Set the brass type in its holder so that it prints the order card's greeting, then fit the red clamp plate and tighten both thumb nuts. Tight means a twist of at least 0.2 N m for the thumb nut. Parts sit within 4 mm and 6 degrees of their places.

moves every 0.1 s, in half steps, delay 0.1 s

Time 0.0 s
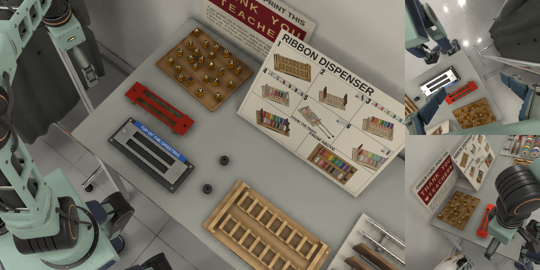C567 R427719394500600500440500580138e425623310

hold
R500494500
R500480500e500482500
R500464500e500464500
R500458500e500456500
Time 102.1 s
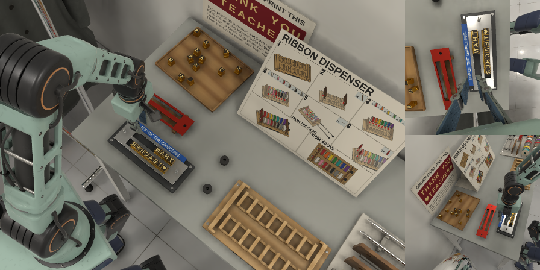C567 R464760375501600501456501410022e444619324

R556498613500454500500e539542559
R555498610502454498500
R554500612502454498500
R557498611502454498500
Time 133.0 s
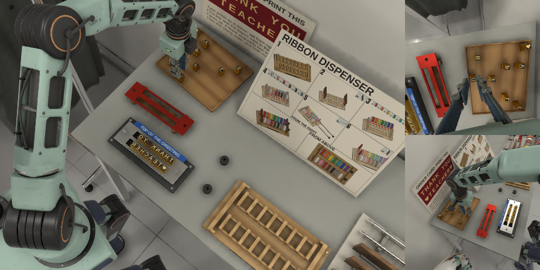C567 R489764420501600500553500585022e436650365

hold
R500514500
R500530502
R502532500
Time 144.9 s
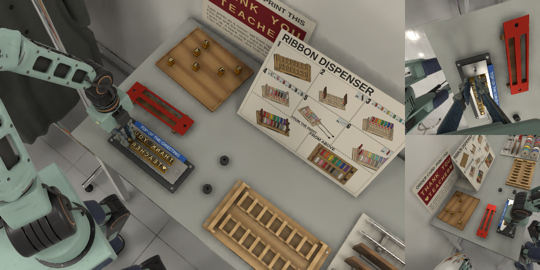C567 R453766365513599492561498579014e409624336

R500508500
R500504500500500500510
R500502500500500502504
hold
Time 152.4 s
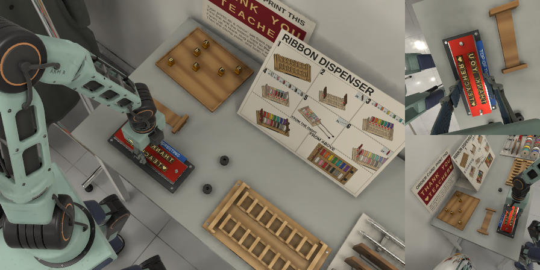C567 R470768357500600500561499579058e432622335

R500504500500500500510
R500504500500500500506
hold
hold
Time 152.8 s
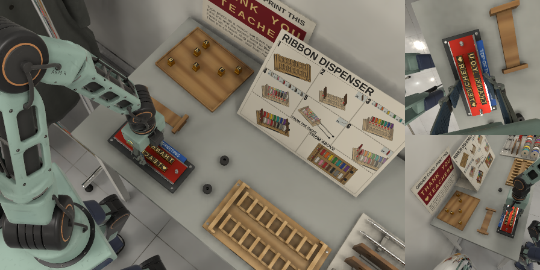C567 R470769356501600501561498579064e433622335

R500498500
R500486500
R504470501500496502500
R518456499500476500500
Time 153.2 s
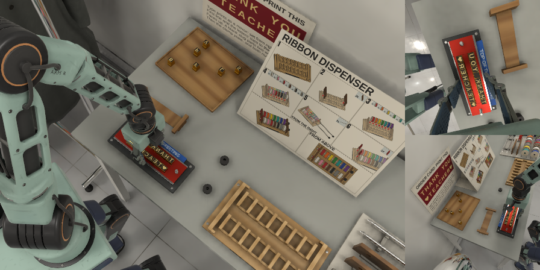C567 R470768356501600501561499579064e432621334

R537456498498452500472
R557472497498426500500
R572494496498406500500e544508503
R580504495500396500500e553512511
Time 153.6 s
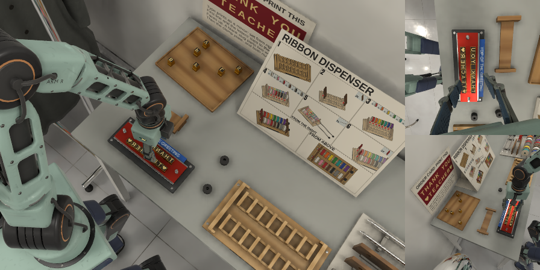C567 R477759356501600501531499595058e434618327

R578504495500394500500
R580504495500394498500
R580504495500394498500
R580504495500394498500
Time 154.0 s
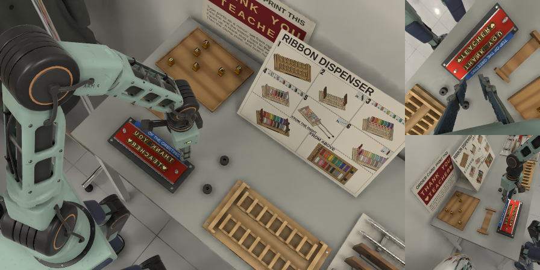C567 R495760354500600501454499589036e447621328

R580504495500394498500
R578504495500394498500
R576506496500398498500
R565512497500414498500
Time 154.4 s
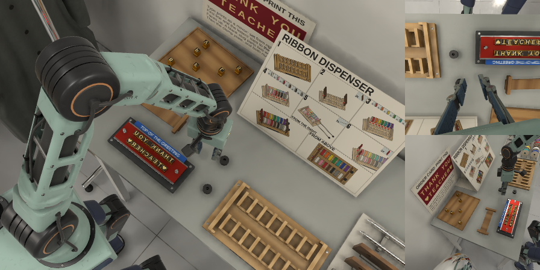C567 R512761353500600501404500528036e461625326

R551518496500432500500
R531522499500460498500
R510522500500486498500
R498514500
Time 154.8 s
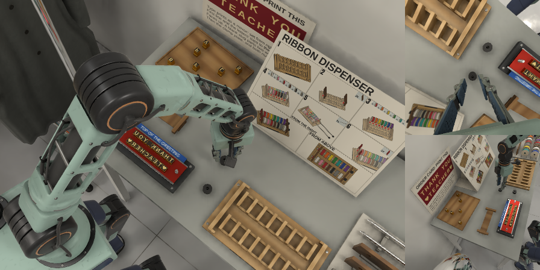C567 R524765352500600500402500478036e471630324

hold
hold
hold
R498514500
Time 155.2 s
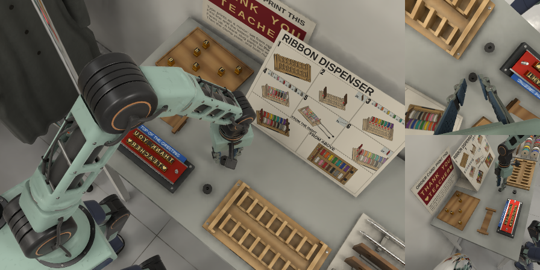C567 R524767352501600500403501477036e472631325

R498528498
R498530498500498500500
R500520500
R500510500
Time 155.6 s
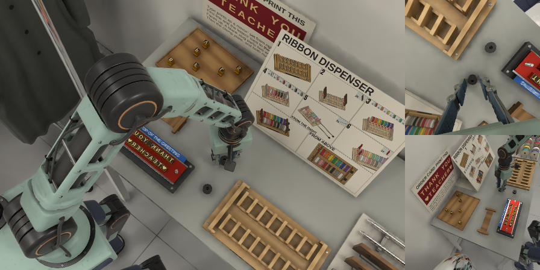C567 R523771352501600500403501476036e474633326

R500504500500500500478e499502506
Re497500506
hold
hold
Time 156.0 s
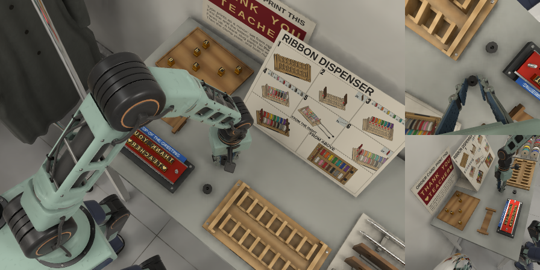C567 R523773352501600500403501476026e475633327

hold
hold
R500496500
R500480500
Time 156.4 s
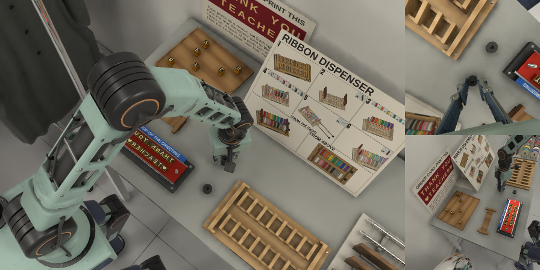C567 R523773352501600500403501476025e475633327

R498460500500498500500
R485436495500478500500
R469424491500452500500
R450446484500424500500
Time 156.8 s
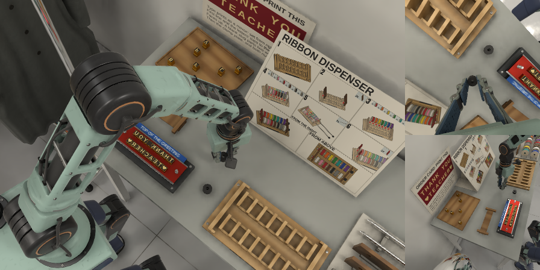C567 R521762351501600501406501465025e470628323

R435480479500400502500
R427498478498386502500
R427500478500386500500
R427498478500388500500
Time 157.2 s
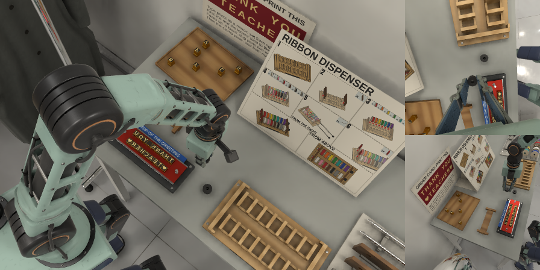C567 R507757347501600500456501410025e462621313

R427498476500388500500
R437502479500402502500e471486479
R450508484500420502500
R467516490498448502500
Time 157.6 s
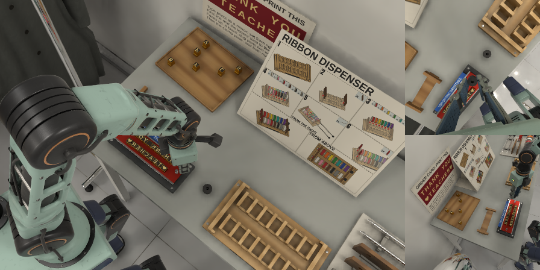C567 R492757342501600501532501405025e455617306

R485520495500478500500
R494514499
hold
R500500500500500500500
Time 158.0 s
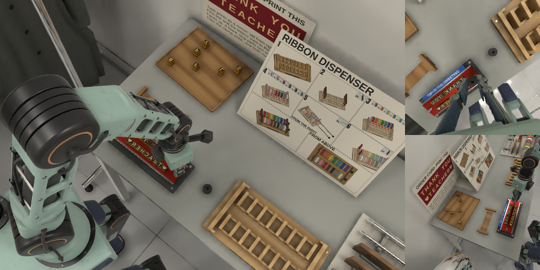C567 R489760342501600501547501412025e455617306

hold
R502500500
R502500498
R503502494
R501504496
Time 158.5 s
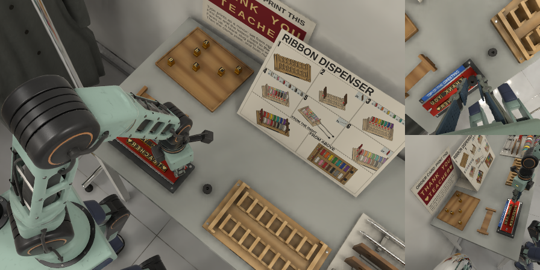C567 R489761341501600501547501412025e455617306

R500504498
hold
R500502500
R500506500
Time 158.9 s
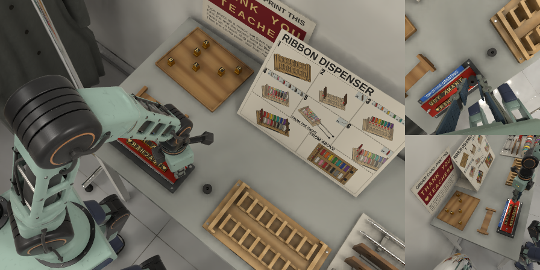C567 R489761341501600501547500412025e456617307

R500508500
hold
R500502500
hold
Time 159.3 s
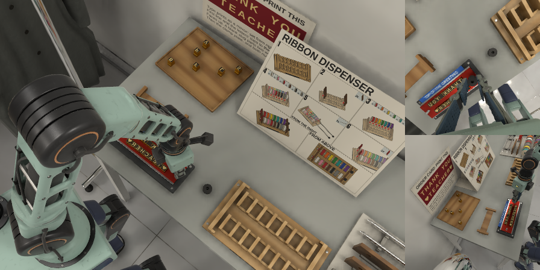C567 R489762341501600501547500412025e457618307

hold
R500504500
R500510500
R500510500
R500506500500508500500
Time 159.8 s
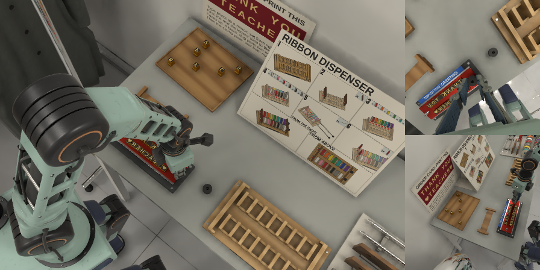C567 R489764341500600501547501412025e458618308

R500502500500548500500
R500502498500592500500
R500502498500612500500
R500502498500612500500
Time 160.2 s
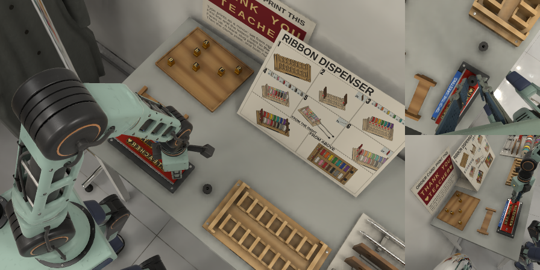C567 R489764341501600501504501400025e457618310

R500502498500614500500
R500502498500614500500
R500502498500616502500
R500502498500614502500
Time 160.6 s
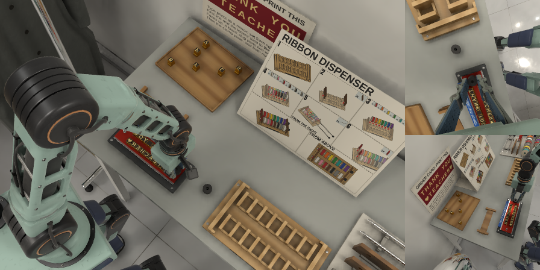C567 R489764341501600501427501432025e454618314

R501502496500614500500
R501502496500614500500e482502525
R501502496500612500500
R499502496500614500500
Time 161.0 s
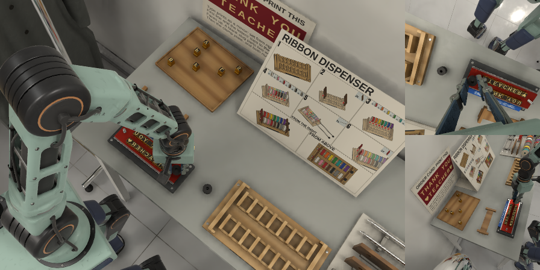C567 R489764341501600501401501511025e451618318

R499502496500614502500
R499502496500616502500
R499502496500612502500
R499502496500614502500
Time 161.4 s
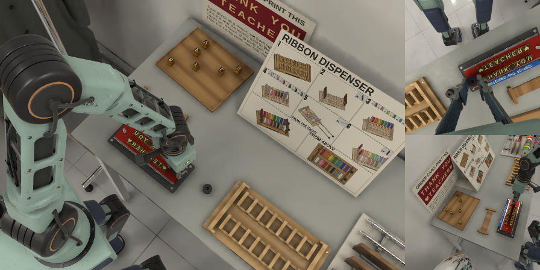C567 R489764341501600501443500582025e447619323

R499502496500614500500
R499502496500614500500e479508531
R499502496502614500500
R499502496502614500500
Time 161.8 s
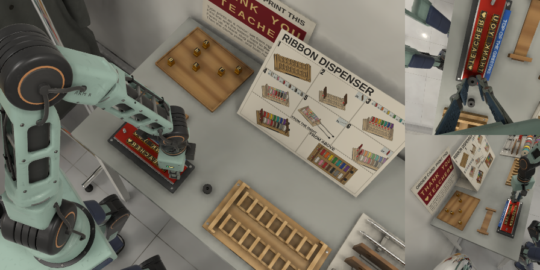C567 R489764341501600500525499597025e443620328

R501502496500614500500
R500502498500614500500
R500502498500614500500e471518538
R500502498500614500500
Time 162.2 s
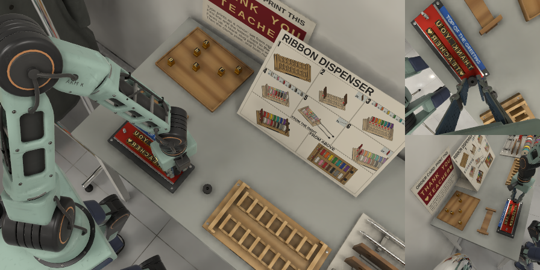C567 R489764341501600501590499544025e439622334

R501502496500614500500
R501502496500612500500
R501502496500614500500e468530547
R501502496500614500500
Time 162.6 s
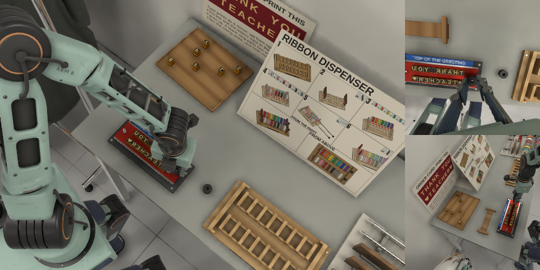C567 R489764341501600501593500462025e433627342

R501502496500616500500
R503502496500616502500
R503502496500616502500
R503502496500606500500
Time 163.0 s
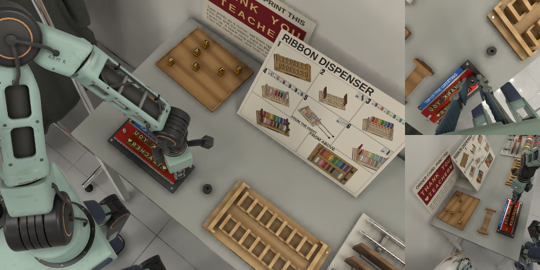C567 R489765341500600501531501405025e426634352

R503502496500566500500
R503502496500524500500e491516515
hold
hold
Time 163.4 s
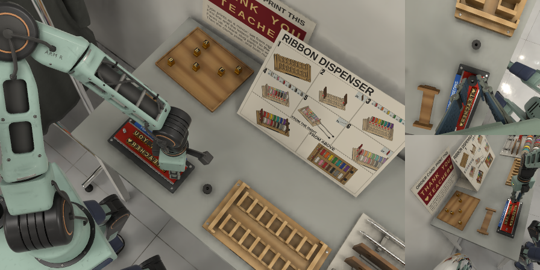C567 R489765341500600501492501400025e423639357

R503502496498500500510
R503502496498500500509
hold
hold
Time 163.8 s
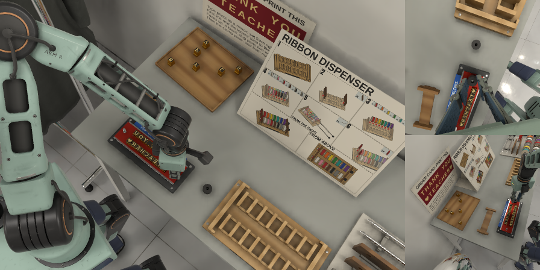C567 R489765341500600501491501400025e422640358

hold
R500500500500500500500
R498500500500492500500
R498500500500452500500
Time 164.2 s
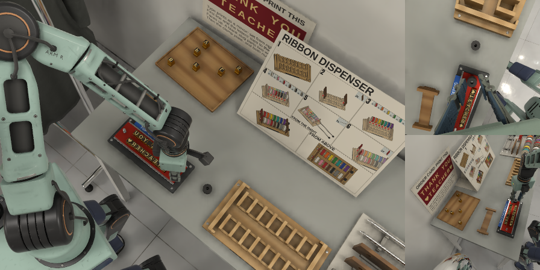C567 R489765341500600501492501400034e423640358

R500500500500410500500
R502500500500390498500
R500500500500386498500
R498498500498386500500
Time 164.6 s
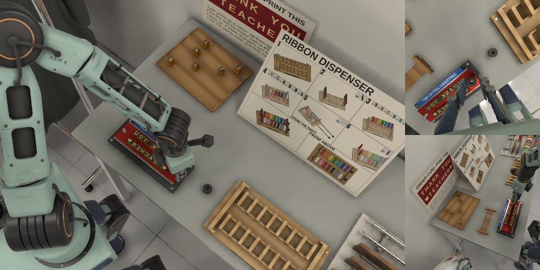C567 R489765341501600501555500417034e427634352

R500498500498384500500
R500500500500386500500
R500500500500388500500
R500500500500386500500
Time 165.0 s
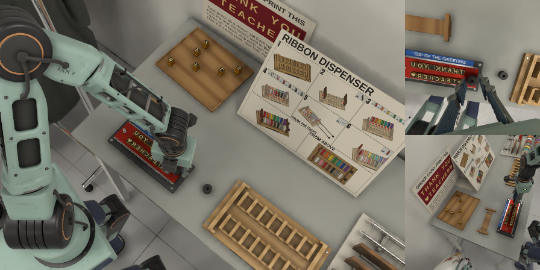C567 R489765341501600500599499488034e433627342

R500500500500388500500
R500498500500388500500e523486471
R500498500500386500500
R500500500498386500500
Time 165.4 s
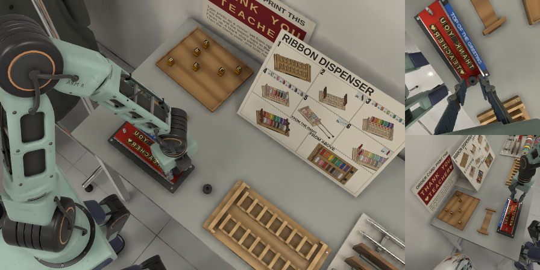C567 R489765341501600501573499568034e439622334

R500500500498388500500
R500500502500388500500
R500500500500388500500
R500500500500386500500
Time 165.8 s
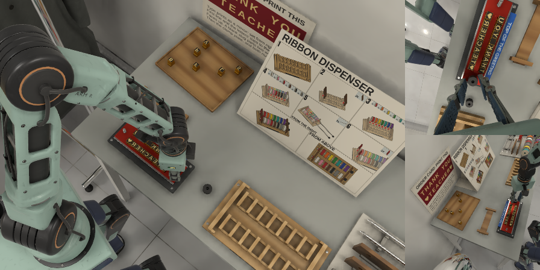C567 R489765341501600500496500600034e444620328

R500498500500386500500
R500500500500386500500
R498500500500386500500
R500500500498388500500
